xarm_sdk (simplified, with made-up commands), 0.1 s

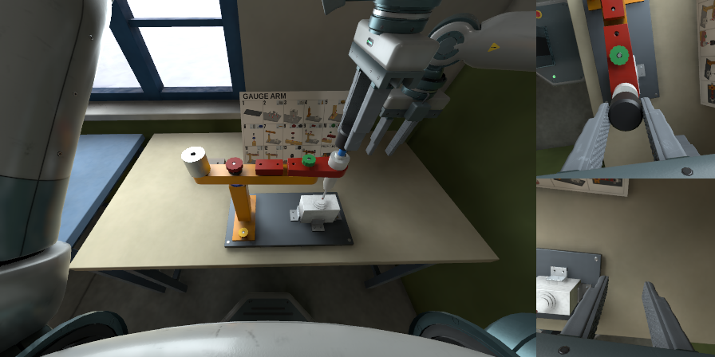R 531 -329 219, 0 0 -100, -3 -100 0, 46. L 425 -162 349, 0 0 -100, 100 1 0, 41. Base. Head 0 50. Camera 132 -3 567, 64 0 -77, 0 -100 0
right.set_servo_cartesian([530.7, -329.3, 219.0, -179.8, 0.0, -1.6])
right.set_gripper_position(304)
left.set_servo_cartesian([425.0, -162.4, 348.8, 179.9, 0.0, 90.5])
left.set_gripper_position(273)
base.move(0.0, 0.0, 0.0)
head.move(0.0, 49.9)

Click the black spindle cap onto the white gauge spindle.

right.set_servo_cartesian([530.6, -329.3, 219.0, -179.9, 0.0, -1.6])
left.set_servo_cartesian([425.2, -162.6, 329.2, 179.9, 0.0, 90.5])
left.set_gripper_position(206)
base.move(-0.1, 0.0, 0.0)
